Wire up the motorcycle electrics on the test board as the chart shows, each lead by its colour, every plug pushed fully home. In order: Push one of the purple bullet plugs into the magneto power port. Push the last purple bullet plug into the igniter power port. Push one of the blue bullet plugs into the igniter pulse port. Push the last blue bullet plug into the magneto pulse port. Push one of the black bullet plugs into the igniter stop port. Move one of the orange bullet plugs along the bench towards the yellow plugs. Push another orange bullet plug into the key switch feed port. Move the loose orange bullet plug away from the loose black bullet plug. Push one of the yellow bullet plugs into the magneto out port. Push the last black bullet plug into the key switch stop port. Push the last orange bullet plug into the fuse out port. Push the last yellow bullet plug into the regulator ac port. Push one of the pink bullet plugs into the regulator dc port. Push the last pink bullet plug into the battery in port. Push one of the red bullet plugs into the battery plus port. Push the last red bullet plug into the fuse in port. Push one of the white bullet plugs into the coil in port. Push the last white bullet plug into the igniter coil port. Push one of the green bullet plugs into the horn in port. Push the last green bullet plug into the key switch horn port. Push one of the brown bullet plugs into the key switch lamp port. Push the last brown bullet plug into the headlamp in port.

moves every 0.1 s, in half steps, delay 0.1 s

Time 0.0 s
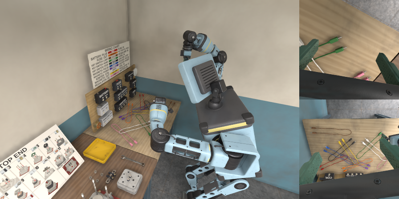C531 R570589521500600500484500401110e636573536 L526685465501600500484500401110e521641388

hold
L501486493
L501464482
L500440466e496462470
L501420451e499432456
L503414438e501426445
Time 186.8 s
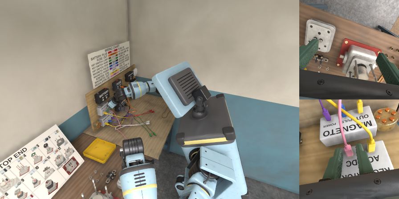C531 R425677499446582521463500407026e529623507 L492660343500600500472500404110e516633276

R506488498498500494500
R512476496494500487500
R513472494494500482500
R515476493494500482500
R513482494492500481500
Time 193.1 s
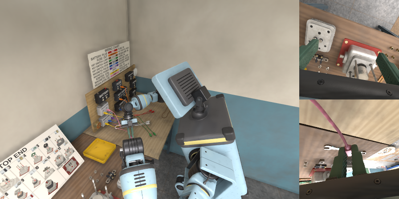C531 R476695445515583446597500526011e533646516 L492660344500600500472500404110e516634276

R469442525500562500500e534460537
R468442528500562500500e532456531
R468442528500562500500
R467442529500562500500
R468440530500562500500
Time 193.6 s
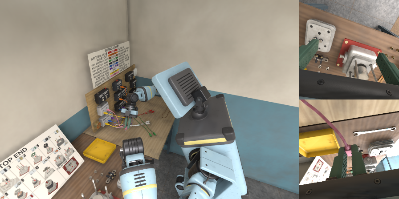C531 R467679452482582446595500468011e541635525 L492660344500600500472500404110e516634276

R468434530500562500500
R468426533502562499500e513436494
R469412532502554499500e509432485
R468404530500544500500e505440481
R463420537500548500500e503446478
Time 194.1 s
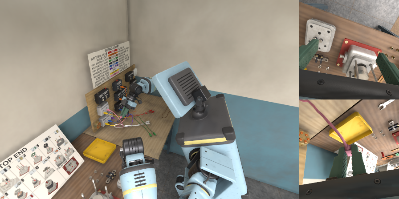C531 R458659461456582464563500423011e546619525 L492660344500600500472500404110e516634276

R456438545500556500500e496452472
R455468549500560500500e491460469
R455490549500562500500
R455498549500564500500
R453502553500562500500
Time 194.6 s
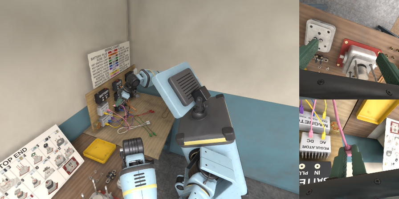C531 R447645473444582490516500401011e544608518 L492660344500600500472500404110e516634276

R444508555500558500500
R440514553500554500500
R446516541503538500500e461508447
R460514527503520500500
R479508512500508500500
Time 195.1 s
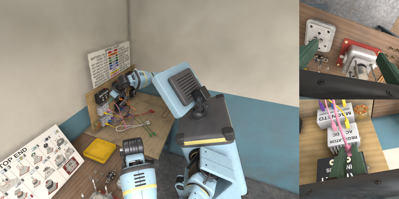C531 R433647487447583519467500406011e534607505 L491660344500600500472500404110e516634276

hold
hold
R502502499500500500500
hold
R500500500
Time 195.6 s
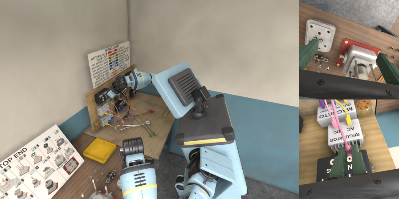C531 R430649488447582521463500407011e532609502 L492660344500600500472500404110e516634276

hold
hold
hold
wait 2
R495498509500500503500
R490498516501500504500
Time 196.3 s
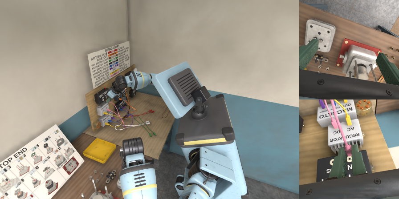C531 R430649488447582521463500407011e532609502 L492660344500600500472500404110e516634276

R487502516
R485506510501500502500
R483506508
R483506508
R485502507
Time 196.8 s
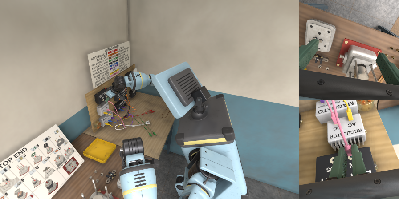C531 R427649492446581521463500407011e531611502 L492660344500600500472500404110e516634276

R485500504
R488502504
hold
hold
hold
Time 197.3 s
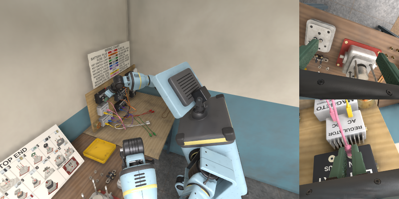C531 R424649493446581522463500407011e529612500 L492660343500600500472500404110e516634276

R490500503
R485500504501500502500
R479500506501500504500
R475502510
R476502509
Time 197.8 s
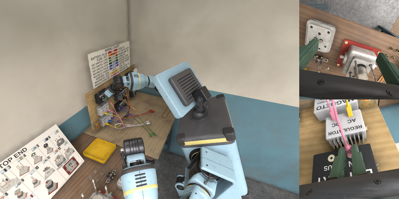C531 R423649493446582522463500407011e528613498 L492660343500600500472500404110e516634276

hold
hold
hold
hold
R488500504
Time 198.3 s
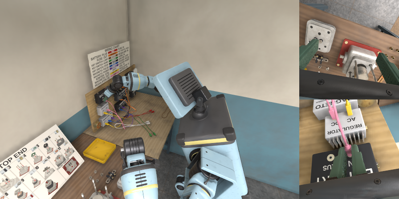C531 R423649493446582521463500407011e527614497 L492660343500600500472500404110e516634276

R496500501500500503500
R502500499
R505500496500500500500
hold
R505500496499500498515
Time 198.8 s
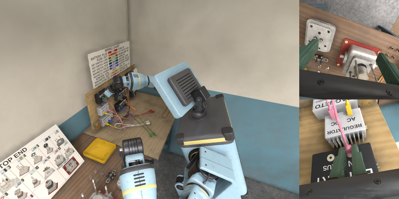C531 R423649493446581522463500407011e528613499 L491660344500600500472500404110e516634276

hold
hold
hold
R503496500
R512480496498500494500
